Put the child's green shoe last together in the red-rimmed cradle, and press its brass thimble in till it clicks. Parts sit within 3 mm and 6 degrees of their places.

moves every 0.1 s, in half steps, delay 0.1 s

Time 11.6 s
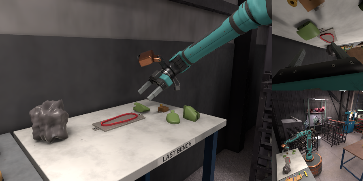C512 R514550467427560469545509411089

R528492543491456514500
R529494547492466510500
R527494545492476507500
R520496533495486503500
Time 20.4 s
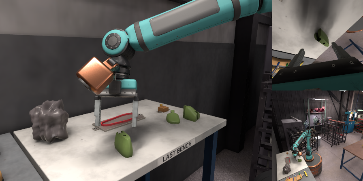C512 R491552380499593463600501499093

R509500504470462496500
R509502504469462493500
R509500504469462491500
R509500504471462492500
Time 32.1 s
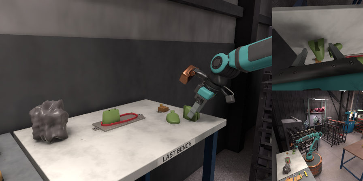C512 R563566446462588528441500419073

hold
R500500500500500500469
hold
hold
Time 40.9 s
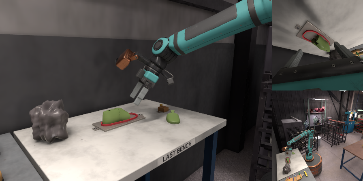C512 R503549443445583496508500400107

R533496499501548506500
R533496499501548506500
R533496499503550507500
R533496499503550507500
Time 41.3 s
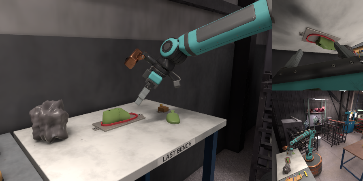C512 R508549443443582511480500402107

R533496499503550507500
R535496497503548505500
R535496497503548505500
R535496497503548505500
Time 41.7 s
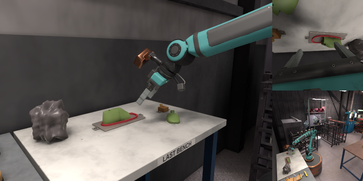C512 R514549443446580528454500411107

R535498497505550505500
R537498498505550505500
R537500500505550505500
R537502500505550505500
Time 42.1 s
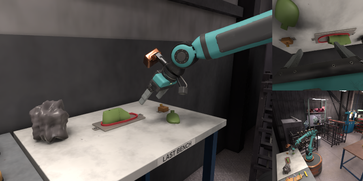C512 R520549442454577544431500427107

R537504500505550505500
R537504498505550503500
R539506498505550503500
R538506496507550504500
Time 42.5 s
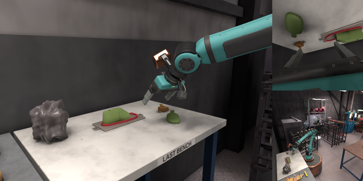C512 R526550442466575557414500449107

R538508496507550504500
R538510496508550502500
R538512496506550501500
R538514496506550501500
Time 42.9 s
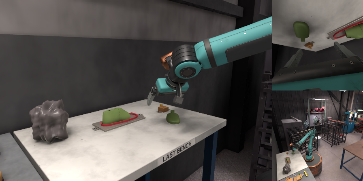C512 R532551442483572567403500475107

R538516494506548501500
R540518492506546499500
R543522491504538499500
R541524490502530498500
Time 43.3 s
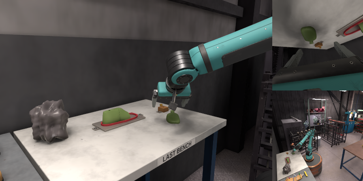C512 R539555441500570572400499501107

R530518492
R517510495
hold
hold
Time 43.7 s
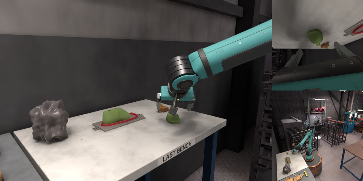C512 R542557440506570572400500508107

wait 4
R498500498
hold
hold
hold
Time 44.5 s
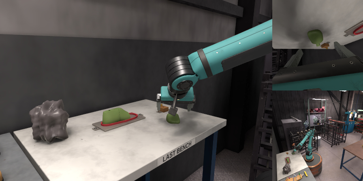C512 R542557440506570572400500508107

R500516508
R501532516502502500468
R501546525
R501546525
R502536519
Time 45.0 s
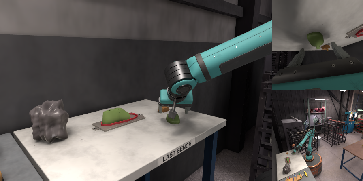C512 R542563443506569572400500509075

R503524513
R503512505
hold
hold
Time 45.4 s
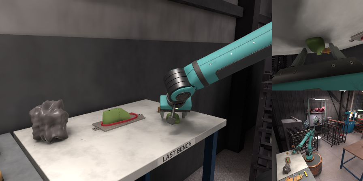C512 R542567445507569572400500509075

R500498498500500500470
hold
hold
hold
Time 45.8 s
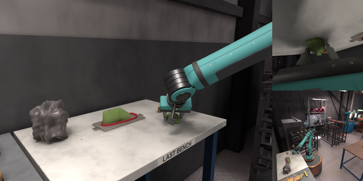C512 R542567445507569572400500509051

hold
R500498500500500500493
hold
R500498498500500500504
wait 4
R494474501
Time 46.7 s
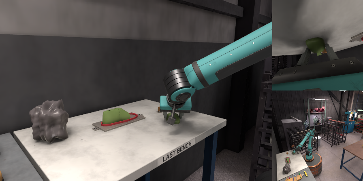C512 R542567445507569572400500509051

R485450503500496500500
R472440504500482500500
R466446507500468500500
R462460506502456500500
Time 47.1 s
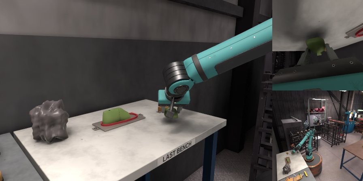C512 R539559446501570572400500502051

R464472505502450502500
R465480503502448502500
R467484501500448502500
R465486501500448500500
